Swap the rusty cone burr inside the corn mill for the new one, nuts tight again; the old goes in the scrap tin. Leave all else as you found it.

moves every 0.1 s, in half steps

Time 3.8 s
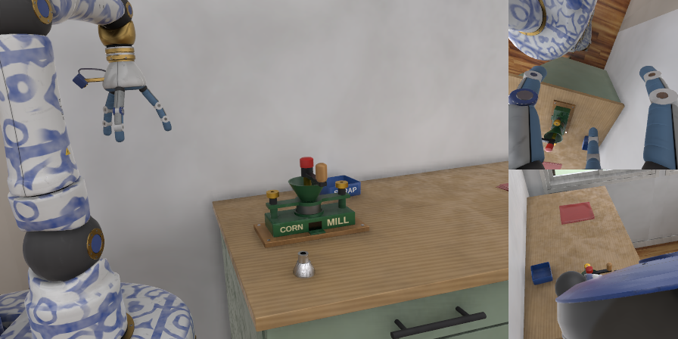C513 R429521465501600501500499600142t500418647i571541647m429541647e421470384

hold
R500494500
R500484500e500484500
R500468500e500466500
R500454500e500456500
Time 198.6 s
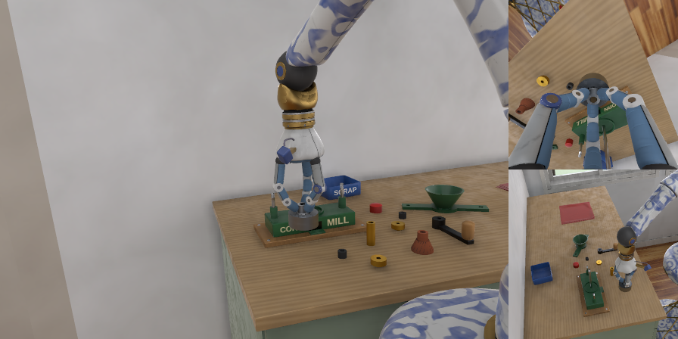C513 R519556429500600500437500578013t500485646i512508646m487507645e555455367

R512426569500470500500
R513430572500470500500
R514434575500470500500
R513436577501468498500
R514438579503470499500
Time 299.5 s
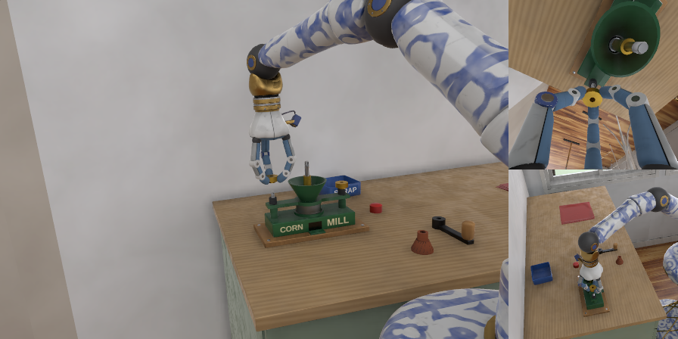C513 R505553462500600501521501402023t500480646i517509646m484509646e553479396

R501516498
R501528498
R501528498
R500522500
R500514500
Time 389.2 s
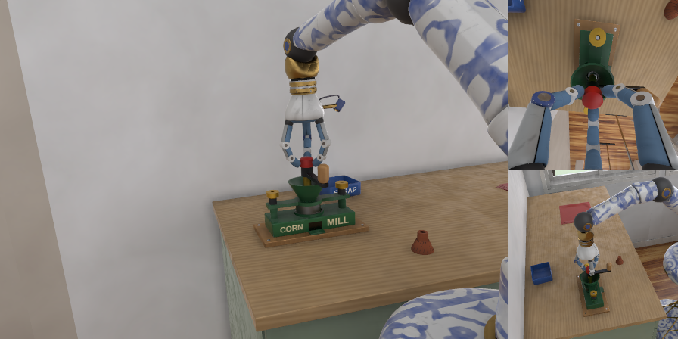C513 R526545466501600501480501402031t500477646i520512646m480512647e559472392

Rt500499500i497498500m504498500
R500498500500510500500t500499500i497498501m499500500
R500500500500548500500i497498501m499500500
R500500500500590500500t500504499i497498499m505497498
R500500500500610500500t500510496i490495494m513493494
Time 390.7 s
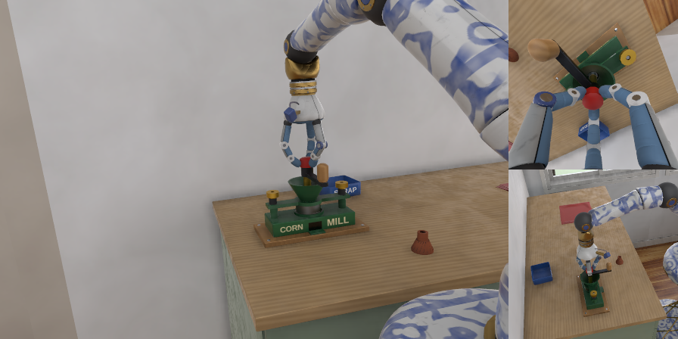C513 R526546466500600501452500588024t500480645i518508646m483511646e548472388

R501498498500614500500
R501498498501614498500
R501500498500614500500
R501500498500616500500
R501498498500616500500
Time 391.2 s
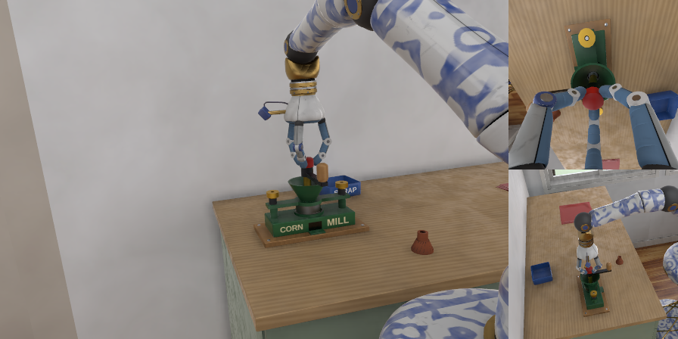C513 R526546466500600501552499586024t500480645i518508646m483512646e543473387

R501500498500614500500i479494489m519485488
R501500498500614500500
R501500498500614500500
R501500498500614500500e476512495
R499500497500616500500i479496490m518484489
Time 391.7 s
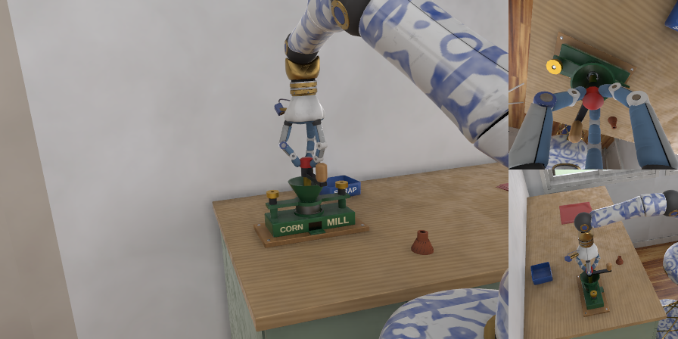C513 R526546466500600501600500499024t500480645i520506646m485513646e538475385

R498500499498616499500
R500500500498616499500i476501490m514480489
R500500500500608500500i474502490m511477490
R500500500500570500500t501514494i474501489m508475490
R496498498500528500500i479501491m507473490
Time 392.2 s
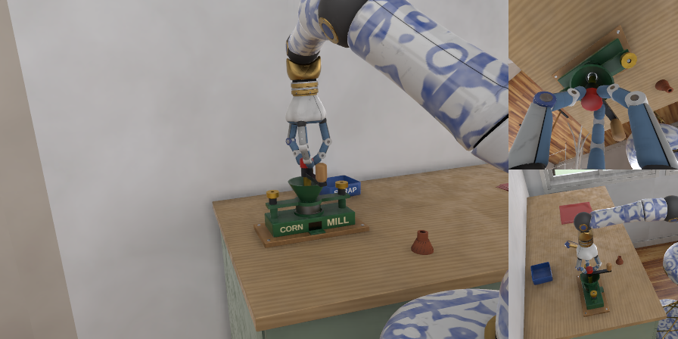C513 R527546466501600501560500420023t500479645i516505645m490518645e534478385

R495498497t501515493i480503491m507471489
hold
Rt501511495i486499494m507478492
Rt500504498i495501498m503494498
Rt500499500i500501500m499500500
Rt500499500i500501500m498500500
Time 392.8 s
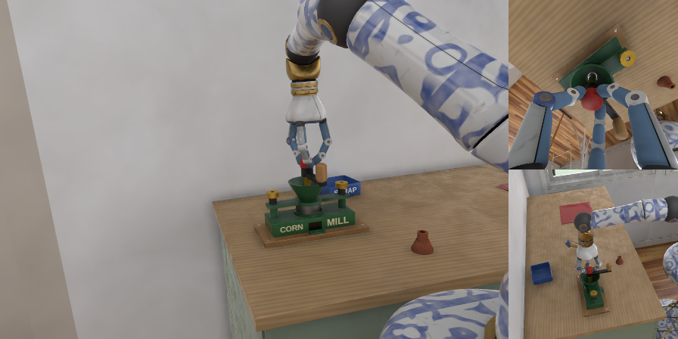C513 R527546466501600501558500419025t500478646i518505645m491520645e534478385

R495498497500502500500t500498500i500501500m497500500
R496498498t500498500i500502499m496499500
R498496499t500496500i501503499m495500500
R501478498t500498500
R501456498500496500500i499502499m498501500
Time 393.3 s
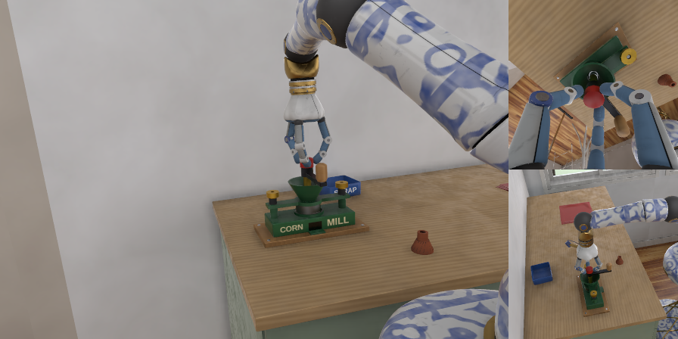C513 R526544466501600501557500418033t500474646i523508645m485520645e534478384

R509446495500490500500i498501499
R518450489500484500500i501503500m496499501
R539468472500480500500t500499500i502504501m494496501
R560488457500476500500t500499501i502504502m494495502
R578510446500476500500t500498501m495496501
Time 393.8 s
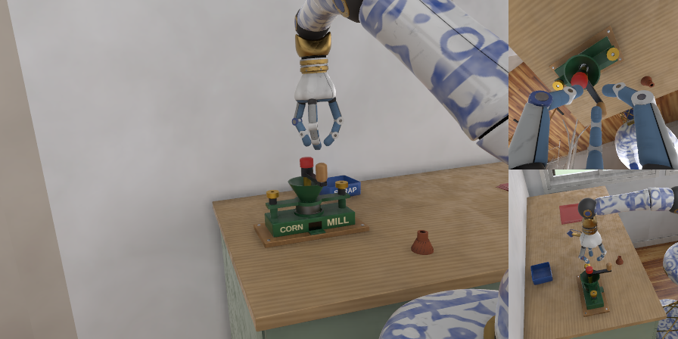C513 R534534461500600501569501427036t500474646i523512646m479517646e539469379

R588528439498476499500i501502501e526450448
R590542438498474499500m498498500e528456454
R588548439500474500500m499499500
R587554441501474498500
R582560441499474497500
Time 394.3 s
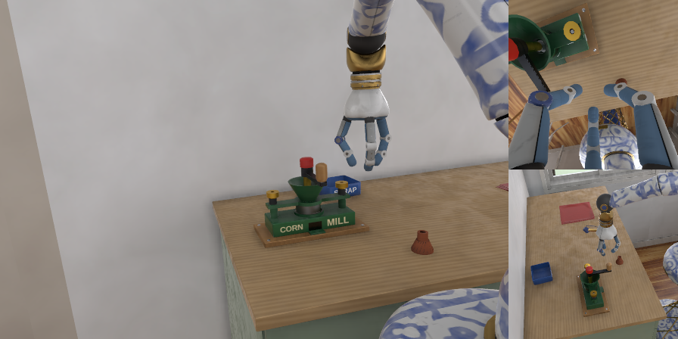C513 R557545445500600501584501445038t500473647i523513647m476514647e548458367

R579564444499476497500
R577568448498476499500
R570570453500476500500
R558570461501476498500
R537558473501478498500
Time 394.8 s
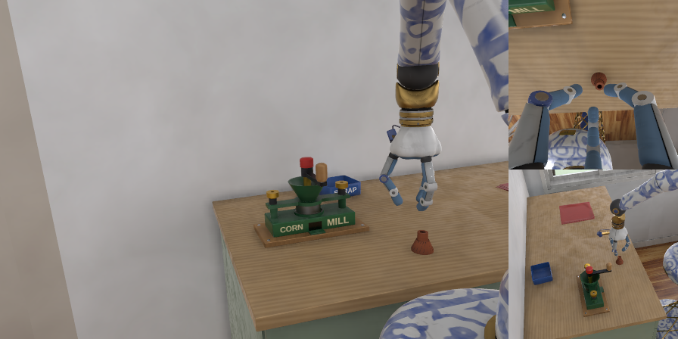C513 R576564431500600501594500466038t500473647i523513647m476514647e555455367

R518544484500480500500
R509524495500488500500
R503508499
hold
hold
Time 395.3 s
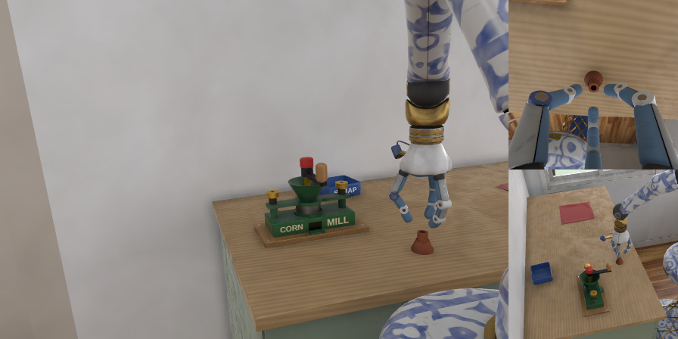C513 R578570429500600501597500475038t500473647i523513647m476514647e556456370

R499524502t500503500i498499500m502498500
R501546503t500503499i497498499m503498499
R502546501t500508497i490494496m510494496
R502532501t500501500i499499500m501499500
R501516498t500505499i494496498m507496498
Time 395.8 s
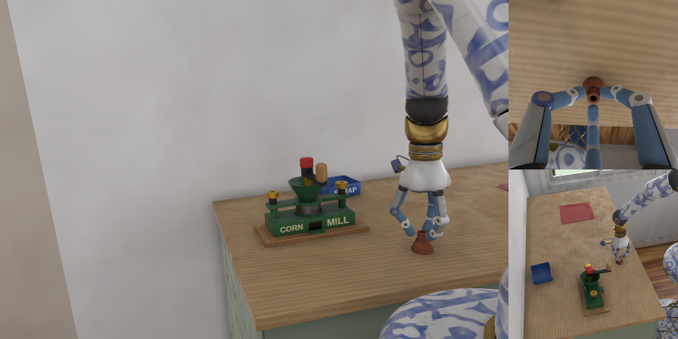C513 R579578430500600501597500475025t500478645i517510645m482510645e555460375

R500506500t500498502i503502502m497502502
Rt500503499i496498499m504498499
Rt500498501i503502502m496502502
Rt500501501i500500501m500500501
Rt500503501i498499501m502499501
hold
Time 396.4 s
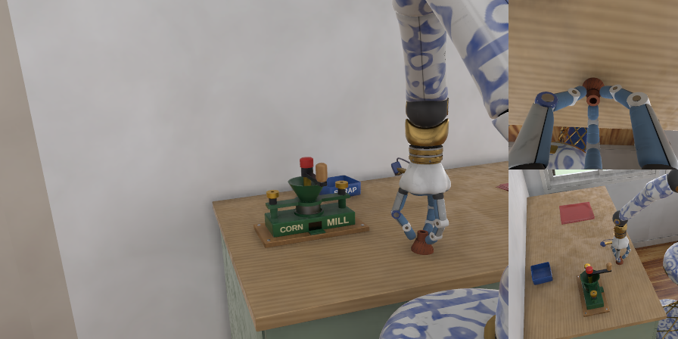C513 R579579430500600501597500475023t500480647i517509646m483510646e555460376

Rt500505500i496498500m504498500
Rt500505500i496498500m504498500
Rt500505500i496498500m504498500
R500500500500502500500t500500499i500501500m504498500
Rt500506497i493496496m506496496
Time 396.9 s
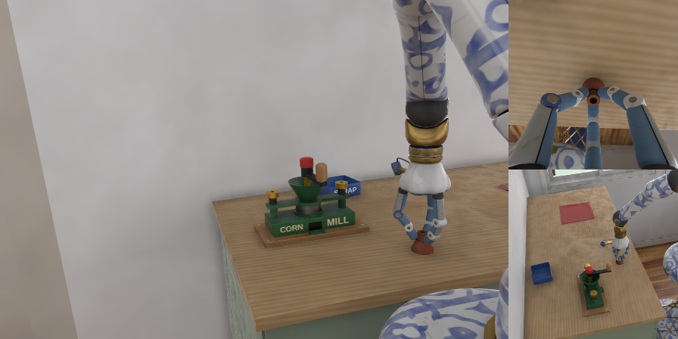C513 R579579430500600501597500474017t500483647i514508647m486508647e555460376

Rt500512494i486492492m513492492
hold
Rm512494493
R500496500t500510495i487492493
R499484502500494500500
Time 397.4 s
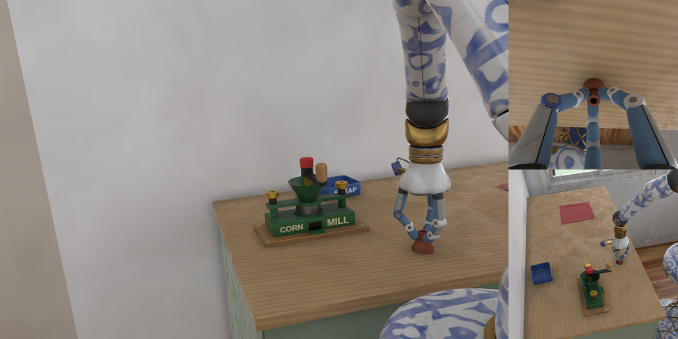C513 R579579430500600501597500474014t500485646i513508646m487507646e555460376

R497470512503490499500
R491460538507482499500
R486456568513476500500i486491492m513493493
R480460595520472500500t500512494i484489490m515493491
R476466608522470499500t500513493i483488489m517492490
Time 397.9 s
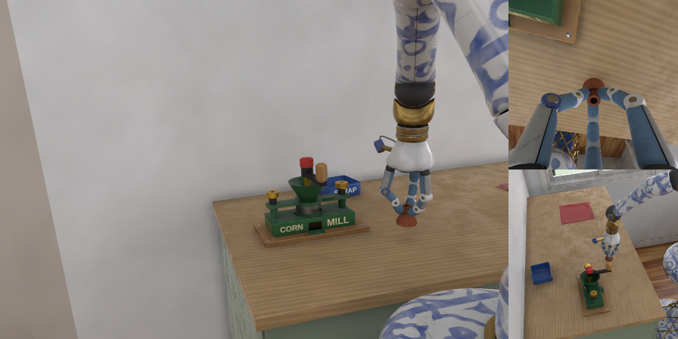C513 R575569446500599512600501494013t500486646i513508646m488507646e556459375

R475470614523470498500t500514493i482488488m518491489
R474474618525468498500
R474478618526468497500m517491490
R474480618527468495500
R473482620528468493500
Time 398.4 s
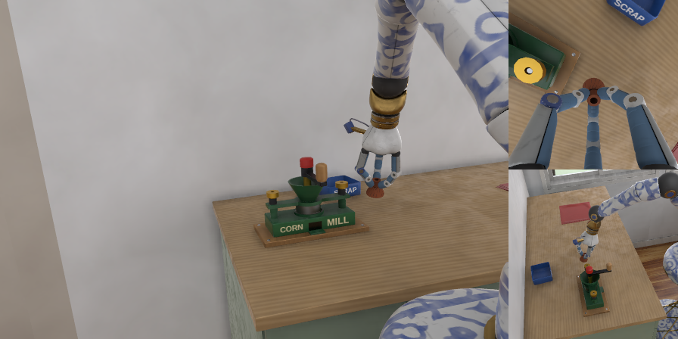C513 R568563477498595532597495522013t500486646i514508646m488507646e556466385

R473484620528468491500
R473486620528470491500
R476488619529470489500
R475492621530472488500
R475496621528474487500
